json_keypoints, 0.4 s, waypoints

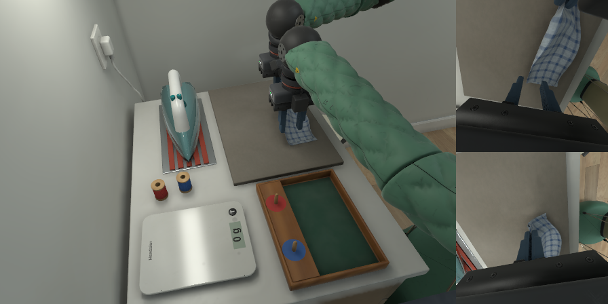R 629 -394 74, 0 -1 -100, -100 -2 0, 2. L 637 -263 64, 0 0 -100, -100 -2 0, 35. Base. Camera 867 286 566, -8 -70 -71, -98 18 -6
{"right": {"points": [628.3, -393.2, 194.0, 639.8, -393.7, 74.0, 617.4, -394.2, 73.9]}, "left": {"points": [636.7, -262.6, 184.4, 609.7, -263.5, 64.3, 664.7, -262.6, 64.6]}, "base": [0.0, 0.0, 0.000]}

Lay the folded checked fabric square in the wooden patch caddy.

{"right": {"points": [628.2, -393.0, 194.0, 639.1, -393.5, 74.1, 618.0, -394.0, 74.0]}, "left": {"points": [637.3, -263.2, 179.3, 610.3, -264.1, 59.2, 665.2, -263.2, 59.4]}, "base": [-0.1, 0.0, 0.000]}
